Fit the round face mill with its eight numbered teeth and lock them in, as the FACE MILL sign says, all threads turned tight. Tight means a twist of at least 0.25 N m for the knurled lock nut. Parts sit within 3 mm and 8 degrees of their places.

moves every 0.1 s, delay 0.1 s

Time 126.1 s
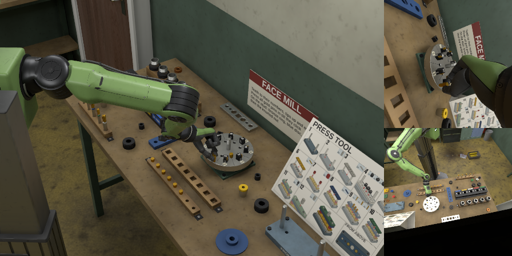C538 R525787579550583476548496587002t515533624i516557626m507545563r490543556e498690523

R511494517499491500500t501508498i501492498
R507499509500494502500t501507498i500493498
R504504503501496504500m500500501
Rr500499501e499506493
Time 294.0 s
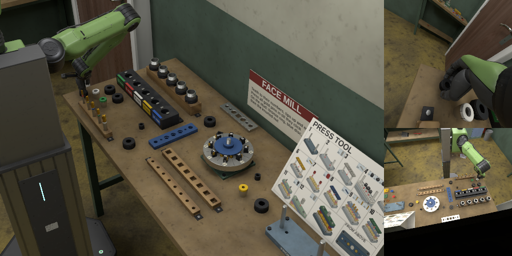C538 R381809709500600502473498596032t515520624i524566625m507567625r490542557e441709686

R499492500e499492501
R500484500e500484500
R500477500e502479499
R501472500t501508499e503478497
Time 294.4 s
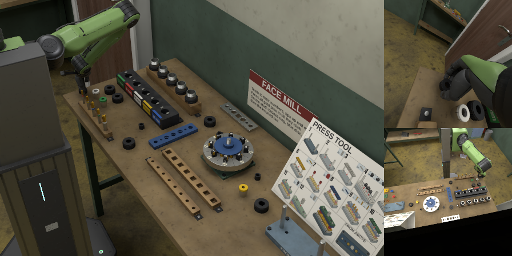C538 R381806709500600502473498596032t515520624i524566625m507567625r490542557e441705687

R500471500t501509499i499495499m499496499r500501500e502478498
R501473500t501510499m499495499r500501499e501478499
R501474500t501511498i499494499e500478500
R501474500e500477500
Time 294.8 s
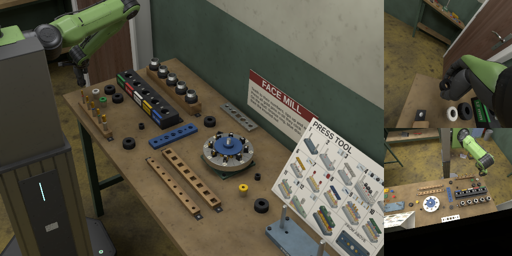C538 R381793709500600503474497596031t515520624i524566625m506567625r490543556e441696686

R501475500498499500500e500477500
R501477500e499477501
R501482500e498477502
R501490500
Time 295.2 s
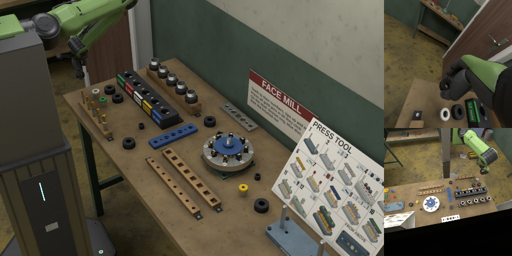C538 R381784709500600503473498596031t515520624i524566625m506567625r490543556e441686686

hold
hold
hold
hold
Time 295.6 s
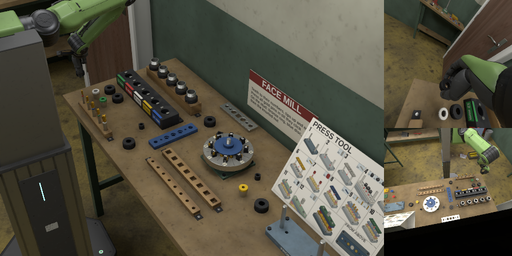C538 R382782709500600502473498596031t515520624i524566625m506567625r490543556e441682686

B500500499
B498500492
B496500480
Rt499510499 B493500466
B491500454
